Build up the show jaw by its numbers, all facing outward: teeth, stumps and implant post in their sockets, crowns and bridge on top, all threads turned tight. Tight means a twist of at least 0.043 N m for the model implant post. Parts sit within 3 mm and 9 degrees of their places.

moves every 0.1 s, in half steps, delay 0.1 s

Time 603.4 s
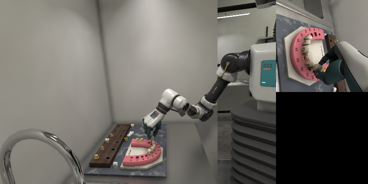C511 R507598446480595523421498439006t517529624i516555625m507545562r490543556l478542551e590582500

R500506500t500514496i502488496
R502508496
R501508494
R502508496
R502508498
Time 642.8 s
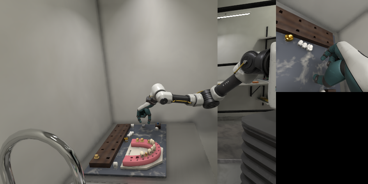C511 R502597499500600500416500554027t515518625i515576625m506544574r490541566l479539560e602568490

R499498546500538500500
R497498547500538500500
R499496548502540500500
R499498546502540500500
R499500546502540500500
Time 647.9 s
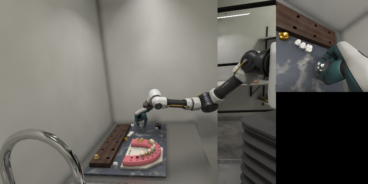C511 R497606501500600500410500544011t515528624i515564625m507545563r490542556l478542551e599571485

R496488464500460500500
R496488466500462500500
R496486464498462500500
R496486464498460502500
R496486464500460502500
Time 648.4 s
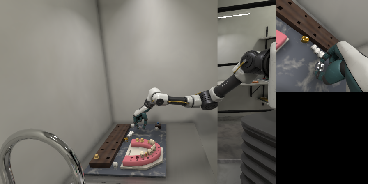C511 R496604493500600500401500514011t515528624i515564625m507545563r490542556l478542551e599569487

R496488464500460500500
R494488462500460500500
R496488464500462500500
R496488464500460500500
R496488464500460500500
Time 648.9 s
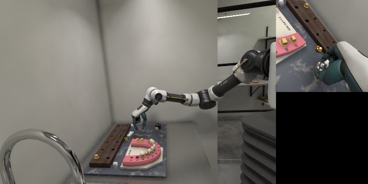C511 R494601484500600500403500478011t515528624i515564625m507545563r490542556l478542551e596568487

R496488464500460500500
R496488464498462500500
R496488464498462500500
R496488464500460500500
R496488464500460500500
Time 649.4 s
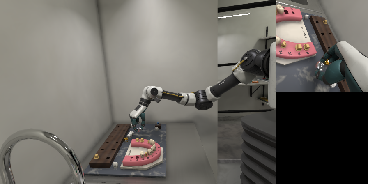C511 R493599475500600500416500445011t515528624i515564625m507545563r490542556l478542551e590567483

R496488462500460500500
R496486462500460500500
R498488464500460500500
R498488464500460500500
R498490464500462500500
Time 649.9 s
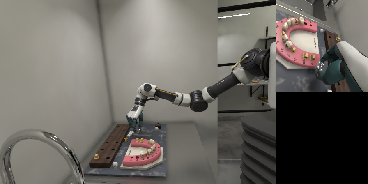C511 R491597465500600500444500417011t515528624i515564625m507545563r490542556l478542551e578565474

R496490464500462500500
R496496466500462500500
R499504472500468500500
R502506480500478500500
R503502492502490500500
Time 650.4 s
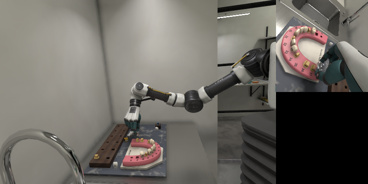C511 R490597458500600499471499404011t515528624i515564625m507545563r490542556l478542551e570562466

hold
R504496500500500500500
hold
hold
hold
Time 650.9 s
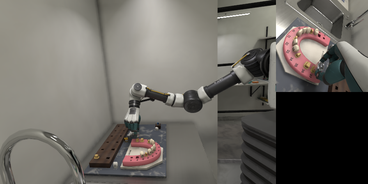C511 R490598457500600500476500403011t515528624i515564625m507545563r490542556l478542551e569562464

hold
R502498498
R502500500
R502504500
R504506500
R504508498
R504508498
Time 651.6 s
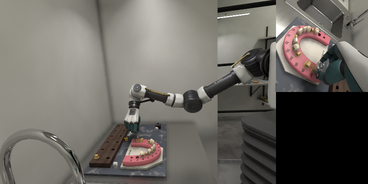C511 R490599457500600500475500403011t515528624i515564625m507545563r490542556l478542551e568562464

R502508498
R502508500
R502506500
R504506498
R504508498
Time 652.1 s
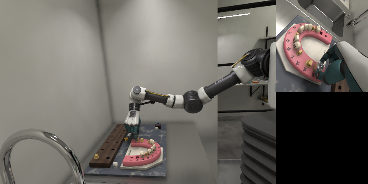C511 R489602457500600499475500403011t515528624i515564625m507545563r490542556l478542551e569562463

R504508498
R504504500
R504500498
hold
hold
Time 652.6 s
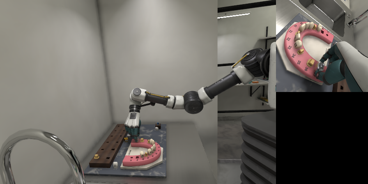C511 R490604457500600500476500403011t515528624i515564625m507545563r490542556l478542551e569563463

Rt501508498i501492498
Rt500501500i500500501
Rt500498500i500502500
Rt500496500i500504500
Rt500494500i500505499m500500502r500499502l500499501
Ri500506500m500500506r500497503l501498505
Rt500497500i500503500r500498506l500498503
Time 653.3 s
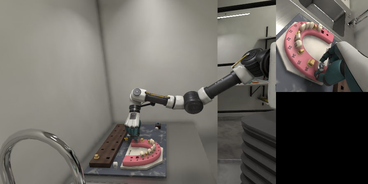C511 R490605457500600500476500403017t515524624i515568625m507545563r490542556l478542551e569563463

Rm500500506l501498505
R502484500t500503500i500497500m500499506r500500507l501499505
R502464500500504500500t501509499i501492499m500499504r500501503l501499503
R504454502500514502500t500502500i500498500m500499503r500500503l500500503
R509462507498528502500t500507499i500493499m499500500r500501500l500501500
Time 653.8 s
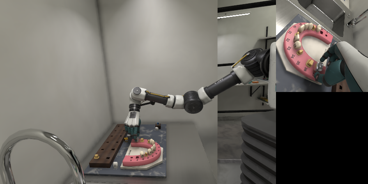C511 R489602457500600500475500403017t515525624i516569625m507544573r490540565l479539558e569563464

R513474513498536502500t499500500i500499500m500500501r500500501l500500501
R516480518498540502500t500507499i500492498m500500499r500500499l500500499
R516486520498540502500t500497501i499503501m500500501r500500501l500499501
R516488520496540502500i499504501
R516490520496540502500
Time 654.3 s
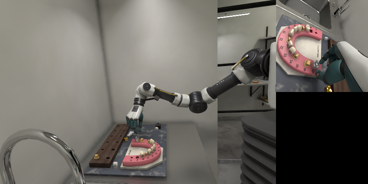C511 R492596461498600499447498415008t515530623i516563624m506543573r490540565l478539559e580567474

R518492520498540504500
R518494520498540504500
R518496520498540502500
R517496522498540502500
R517496522500540502500
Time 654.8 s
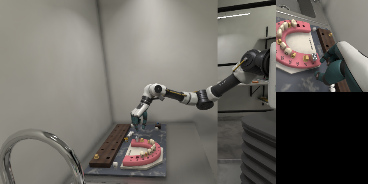C511 R496595467495600498420495440015t515526624i515568626m506544574r490540566l478539560e593567486

R517496522500540504500
R517496522500540504500
R517498522500540502500
R517498522500540502500
R519498522500540502500
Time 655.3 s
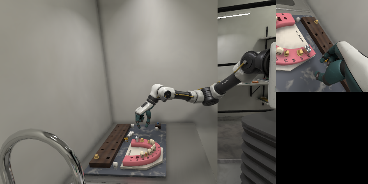C511 R500594474492600500404492472015t515526624i515568626m506544574r490540566l478539560e604565493

R519496524500540502500
R517498524500540502500
R517498524502540502500
R517498524502542500500
R517496524500540500500
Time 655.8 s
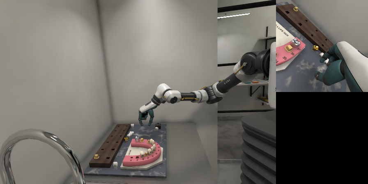C511 R504594481491599504401490507015t515526624i515568626m506544574r490540566l478539560e610564496

R517498526500540500500
R519498526502540500500
R519498526502540500500
R519496528502540500500
R519498530500540500500
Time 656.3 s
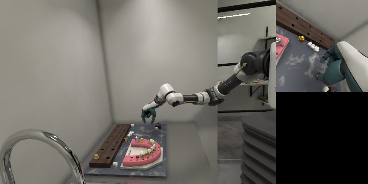C511 R508594488492599507410490542015t515526624i515568626m506544574r490540566l478539560e611567494

R519498530500540498500
R520498532500540498500
R520496534500540498500
R522496536498540498500
R522498536498540498500
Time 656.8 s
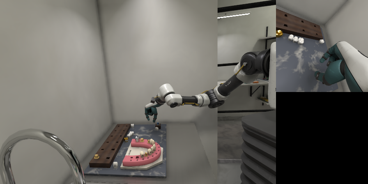C511 R514594497496600509430491571015t515526624i515568626m506544574r490540566l478539560e610569492

R524498538498540498500
R524498538496540498500
R525498542496540498500
R527498543496540500500
R527504541494540501500
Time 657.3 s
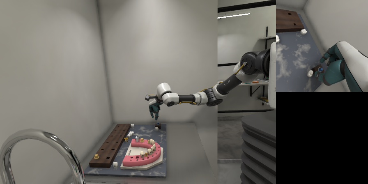C511 R520595507500600506460494592015t515526624i515568626m506544574r490540566l478539560e608566494

R527510541494540501500
R520522532494538501500
R512532519496538500500
R504530504496528500500
hold
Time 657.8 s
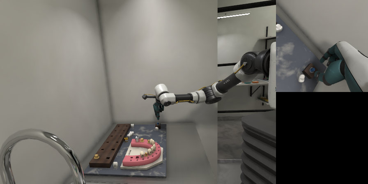C511 R525601517500600500497500600015t515526624i515568626m506544574r490540566l478539560e606567493

hold
hold
hold
R502510498t500504499i500496499
R502522498t501509498i501491498m500500498r500500498l501501498
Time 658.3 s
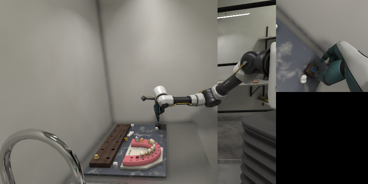C511 R525602517500600500500500600015t515526624i515568626m506544574r490540566l478539560e606567492

R502526498t500504499i500496499m500500501r499500500l501500500
R500520498t500508498i501493498m500500498r500500498l500501498
R500516498t499496501i499504501m500500501r500500501l500500501
R500512498t500502500i500498500r501500500l500501500
Rt501506498i501493498m500500498r500500498l500500498
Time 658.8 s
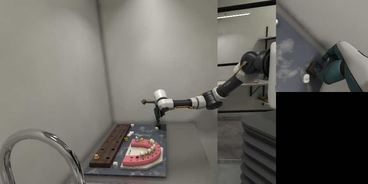C511 R525608516500600500500500600003t515534623i516560624m506543573r490540565l479539558e606570490

Rt500497501i500502501m500500501r500500501l500500501
hold
Rt500501500i500500501m500500501r500500502l501500501
Rt501511497i501490497m500500497r500500498l501500498
Rt501517495i502484494r500500497
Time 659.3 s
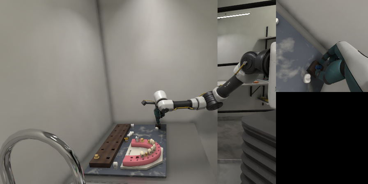C511 R525609517500600500500500600008t515530624i516563625m506543574r490540566l479539560e606571489

Rt500496501i500500501m500500501r500500501l500500501
Rt500501500i500498500m500500502r500500501l500500501
Rt501507498i501492498m500500499r500501499l500500499
Rt502515496i502487495m500500497r500500497
Rl501500497
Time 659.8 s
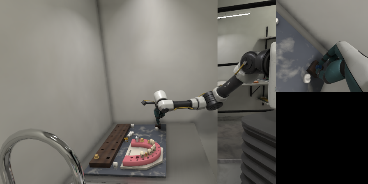C511 R525609517500600500500500600001t515534623i516558625m506543573r490540565l479539559e606571489

R502484498t502514495i502487495m500500497r500500497
R502462498t502514495m500500497l501501498
R500456498m500500497r500500497l500500498
R500472498m500500497r499500497l500500498
hold
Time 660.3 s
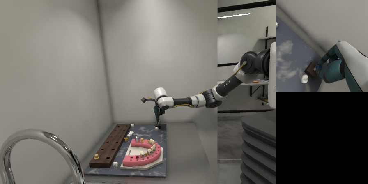C511 R525603517500600500500500600000t515536623i516557624m507544568r491541561l479540555e606568492

Rm500500497r500501497l500501498
hold
R502496496
Rm500501498r499501499l500501499
R499482494502492500500
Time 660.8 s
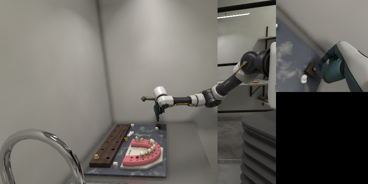C511 R525602516500600500500500600000t515536623i516557624m507544564r490541557l479541552e606568492

R495460489502478500500
R489446471502466500500r500501499
R481450452502460500500
R475464438504460500500
R470478431504460502500
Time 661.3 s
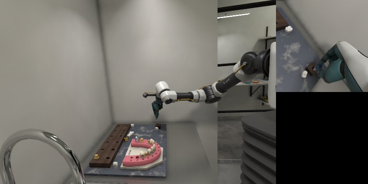C511 R522593508500600502472498596000t515536623i516557624m507545563r490542556l478541551e607564495

R468488427502460502500
R468494429502462502500
R469496433502462502500
R473498435502460502500
R475498436502460502500
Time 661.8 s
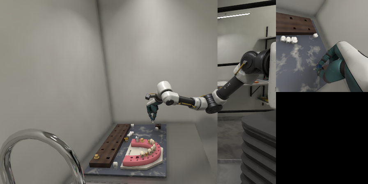C511 R514591492498600504443495582000t515536623i516557624m507545563r490542556l478541551e604574485

R475498440500460502500
R476496442500460502500
R478496446500462502500
R478498446500460502500
R478498448500460502500
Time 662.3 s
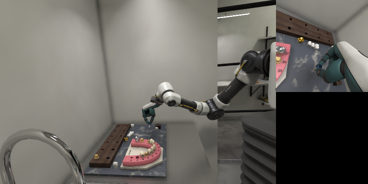C511 R507591477495600503416494554000t515536623i516557624m507545563r490542556l478541551e601581475

R480496450500460500500
R481496452500462500500
R481496454500462500500
R483498456498460500500
R483496458498460500500
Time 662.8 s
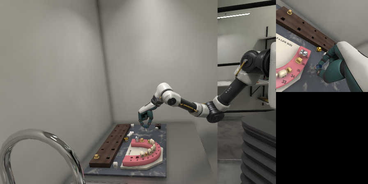C511 R502591466494600502404494526000t515536623i516557624m507545563r490542556l478541551e599582471

R484496460500460502500
R484496460500460500500
R486498459500462500500
R486496459500460500500
R486496461498460500500
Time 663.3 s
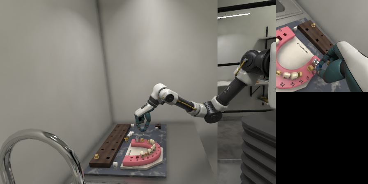C511 R498592455494600500401494490000t515536623i516557624m507545563r490542556l478541551e595582469

R486496463498460500500
R486496465500462500500
R488496465500462500500
R488496465500462500500
R488496465500460498500
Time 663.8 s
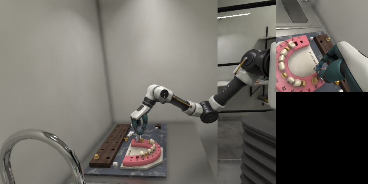C511 R494591446495600497412495453000t515536623i516557624m507545563r490542556l478541551e588579465

R488496467502460498500
R488496467502462500500
R488498467500462500500
R489496469500460500500
R489494469500460500500
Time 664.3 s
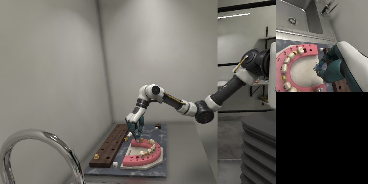C511 R491592438497600497431496428000t515536623i516557624m507545563r490542556l478541551e580576460

R491496469502460500500
R491496469502462500500
R491496469502462500500
R491496469502462500500
R491496471502460500500
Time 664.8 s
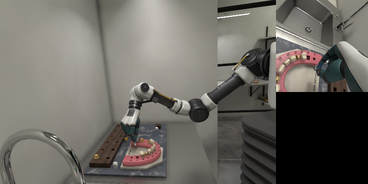C511 R487592431499600498461497408000t515536623i516557624m507545563r490542556l478541551e570571451

R491498471502460500500
R491498471502460500500
R493500469502462500500
R493502471502462500500
R491506471502462500500
